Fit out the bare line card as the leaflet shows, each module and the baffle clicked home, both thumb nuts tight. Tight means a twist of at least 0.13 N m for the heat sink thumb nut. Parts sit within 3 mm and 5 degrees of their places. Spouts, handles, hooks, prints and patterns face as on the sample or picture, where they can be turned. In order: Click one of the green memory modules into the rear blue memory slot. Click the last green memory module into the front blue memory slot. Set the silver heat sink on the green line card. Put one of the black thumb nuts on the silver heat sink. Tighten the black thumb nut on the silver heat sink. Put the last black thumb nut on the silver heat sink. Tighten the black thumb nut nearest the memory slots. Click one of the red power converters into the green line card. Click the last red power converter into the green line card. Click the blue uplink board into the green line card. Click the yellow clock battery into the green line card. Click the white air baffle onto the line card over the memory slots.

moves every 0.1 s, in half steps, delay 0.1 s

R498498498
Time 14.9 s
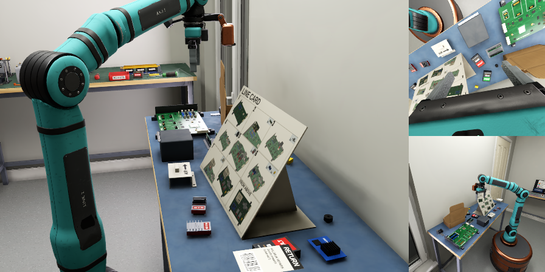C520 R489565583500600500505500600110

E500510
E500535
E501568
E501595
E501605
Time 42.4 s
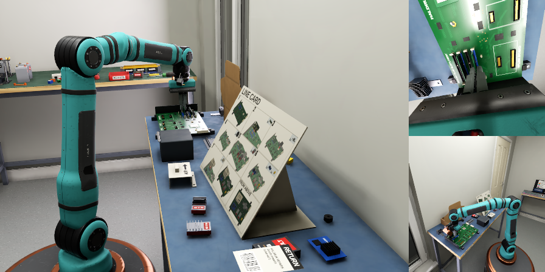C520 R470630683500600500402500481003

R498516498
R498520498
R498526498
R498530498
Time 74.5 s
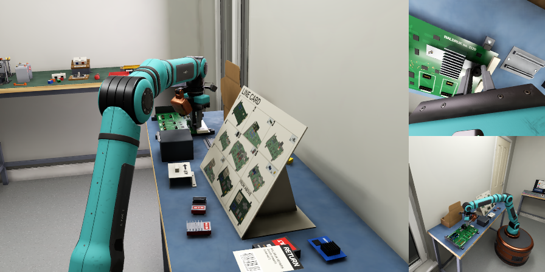C520 R486633635499600500569500428021

R500500497500644500500
R499500497500648500500
R499500498500650500500
R498500498498650500500
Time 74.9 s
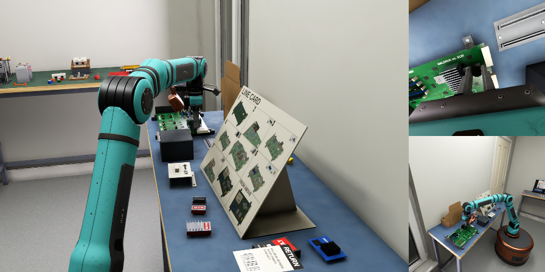C520 R486633635500600500499500400021

R498500498500650500500
R499500498500650500500
R499500498500650500500
R499498499500650500500
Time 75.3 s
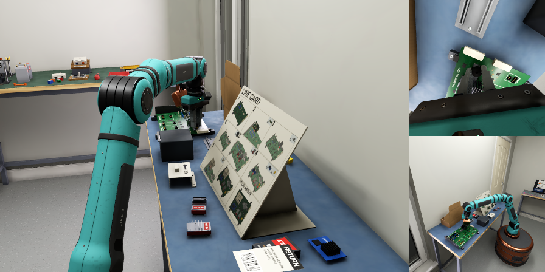C520 R486633635500600501425500433021

R500498497500650500500
R499498497500650500500
R498498498500650500500
R498498498500650500500
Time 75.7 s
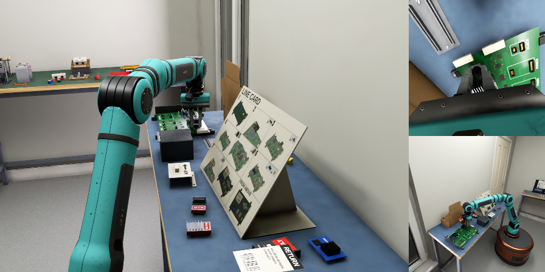C520 R486633635500600500401500510021

R500498498500650500500
R499498498500650500500
R499498498500650500500
R500498497500650500500
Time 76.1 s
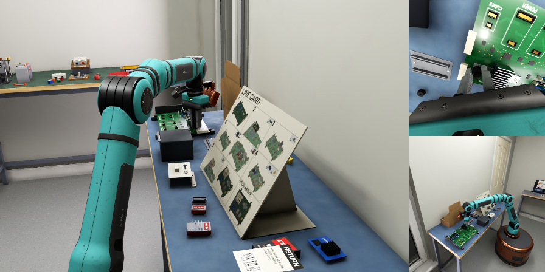C520 R486633635500600500441500580021

R499498497500650500500
R499498497500650500500
R500498498500650500500
R500498498500650500500
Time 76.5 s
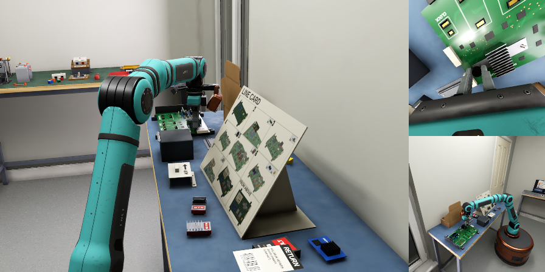C520 R486633635500600500520500598021

R499498498500648500500
R499498498500646500500
R500498497500612500500
R500498497501568498500
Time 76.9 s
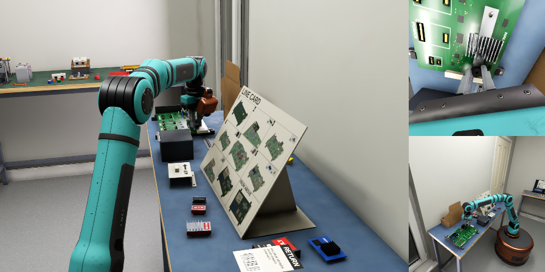C520 R486633635500600500585501553021

hold
hold
hold
hold
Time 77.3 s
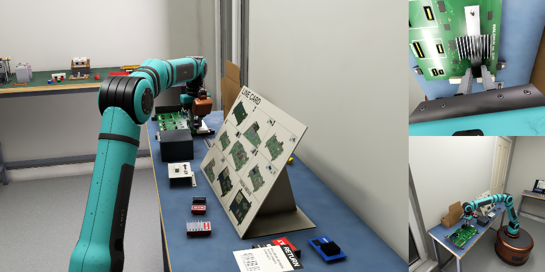C520 R486633635499600500594501535021

R499496497501488498510
R499496497501470498508
R499496497501432498500
R499496497500396500500
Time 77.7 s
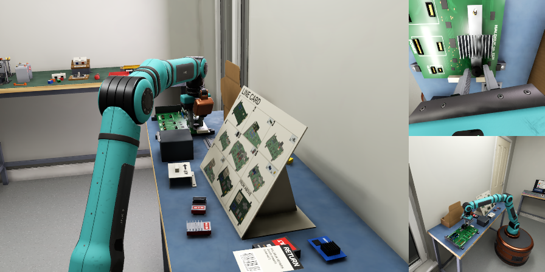C520 R486633634500600500590500543029

R498496499500370500500
R498496499500358500500
R499498499500354500500
R498498497500354500500
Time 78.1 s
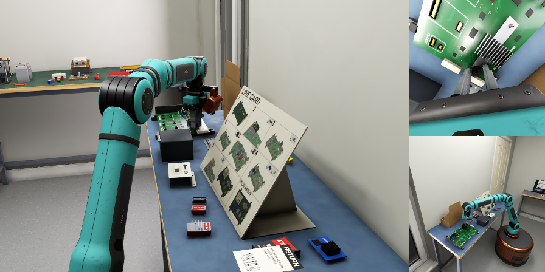C520 R486633634500600500541500591029

R497498499502354499500
R498496498502354500500
R498496498502352500500
R499496498500352500500
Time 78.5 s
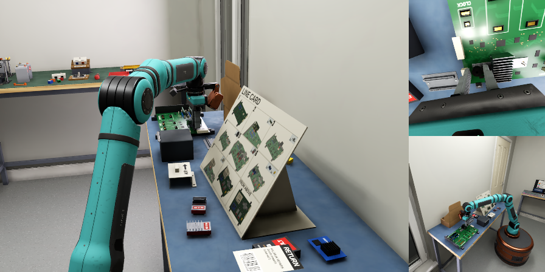C520 R486633634500600500462500592029

R498498499500352500500
R498498499500354500500
R497496500500354500500
R496496497500354500500
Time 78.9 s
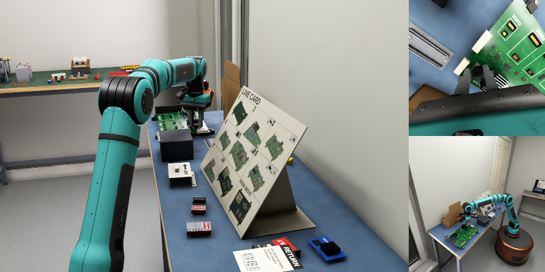C520 R486633635500600500406500534029

R498496499502354500500
R498498498502352500500
R498496498500352500500
R499496497500352500500
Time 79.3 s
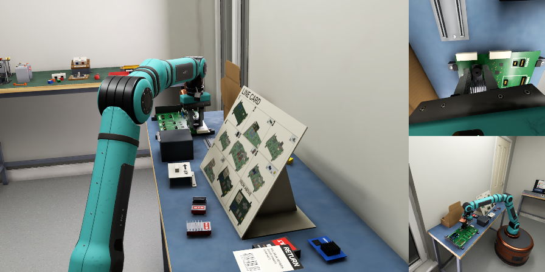C520 R486633635500600500411501455029

R498496499499354502500
R499498499499354501500
R499498498500354500500
R499498498500354500500
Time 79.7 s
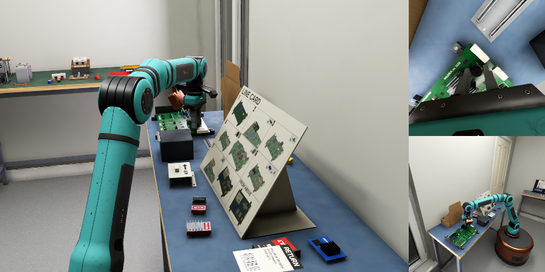C520 R486633635500600500473500404029

R498496498500354500500
R498496498500358500500
R497496497500378500500
R497496496500408500500
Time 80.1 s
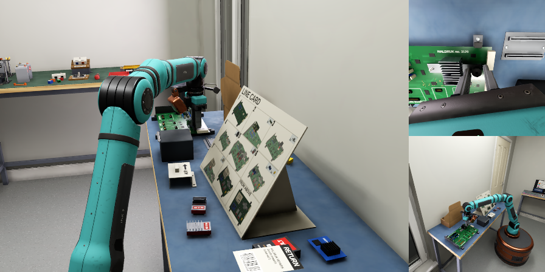C520 R486633635500600500551500414029

R498496499500442500500
R499498499500474500483
R499498499500514500500
R499498498500552500500
